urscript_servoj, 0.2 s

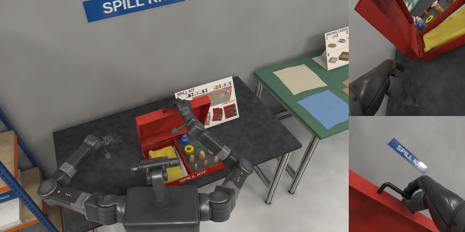R joints 61 30 -46 105 8 -44 49, 624 -58 388, 78 32 -54, 50 20 84, 0, tips 15 38 124, 23 52 124, 6 50 124, -10 43 56, -22 42 51. L joints 62 68 -60 104 79 -50 -19, 514 312 169, 24 10 -96, -68 73 -10, 90, tips 15 6 125, 24 -99 126, 6 -99 126, -10 -40 66, -21 -39 60. Torso joints 329. Base. Camera -533 -98 1484, 70 3 -71, 0 -100 -5
servoj([1.0614, 0.5163, -0.8073, 1.8377, 0.1378, -0.7718, 0.8488]) # right
rq_move(255) # right
set_thumb([0.015, 0.038, 0.124]) # right
set_index([0.023, 0.052, 0.124]) # right
set_middle([0.006, 0.050, 0.124]) # right
set_ring([-0.010, 0.043, 0.056]) # right
set_little([-0.022, 0.042, 0.051]) # right
servoj([1.0748, 1.1950, -1.0485, 1.8095, 1.3823, -0.8735, -0.3305]) # left
rq_move(16) # left
set_thumb([0.015, 0.006, 0.125]) # left
set_index([0.024, -0.099, 0.126]) # left
set_middle([0.006, -0.099, 0.126]) # left
set_ring([-0.010, -0.040, 0.066]) # left
set_little([-0.021, -0.039, 0.060]) # left
set_torso([0.329])
set_base([0.000, 0.000, 0.0000])

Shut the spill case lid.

servoj([0.9732, 0.5548, -0.7676, 1.9454, 0.0632, -0.7724, 0.8793]) # right
set_thumb([0.015, 0.039, 0.124]) # right
set_index([0.022, 0.052, 0.123]) # right
set_ring([-0.010, 0.042, 0.056]) # right
rq_move(18) # left
set_thumb([0.015, 0.005, 0.125]) # left
set_little([-0.021, -0.039, 0.059]) # left
set_base([0.000, 0.000, 0.0001])
